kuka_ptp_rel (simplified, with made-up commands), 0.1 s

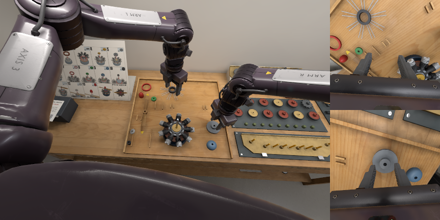R joints 99 31 -123 99 -60 3 37, 467 -145 60, 0 1 -100, -87 -50 -1, 40. L joints 103 16 -115 78 -71 17 -62, 549 78 149, 0 -1 -100, -57 -82 1, 57. Torso joints 774. Base. Head 13 58. Camera 124 15 650, 52 12 -85, 23 -97 0

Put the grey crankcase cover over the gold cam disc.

L: PTP_REL {A1 -1.58, A2 -1.99, A3 -0.85, A4 -6.49, A5 0.04, A6 1.53, A7 -0.21}
